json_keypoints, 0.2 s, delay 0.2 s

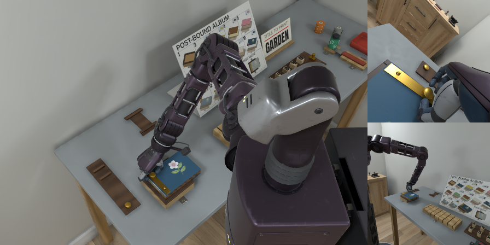R 308 -331 860, 0 0 -100, 79 62 0, 15, tips 14 20 91, 14 59 91, 6 36 62, -9 34 55, -19 34 49. Base. Camera 214 313 1895, -1 -64 -77, -100 2 0
{"arm": {"points": [308.1, -331.0, 980.1, 294.6, -342.2, 860.1, 322.2, -320.6, 860.1], "thumb": [14.0, 19.9, 90.6], "index": [14.4, 59.1, 91.2], "middle": [5.6, 36.2, 62.2], "ring": [-8.5, 34.0, 54.6], "little": [-18.5, 33.8, 49.0]}, "base": [0.0, 0.0, 0.000]}

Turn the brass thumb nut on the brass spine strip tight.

{"arm": {"points": [308.1, -330.9, 979.4, 297.8, -345.2, 859.3, 318.9, -316.5, 859.4], "thumb": [14.1, 19.7, 90.3], "index": [14.4, 59.0, 91.3], "middle": [5.6, 36.7, 61.8], "ring": [-8.5, 34.0, 55.5], "little": [-18.3, 33.8, 49.0]}}
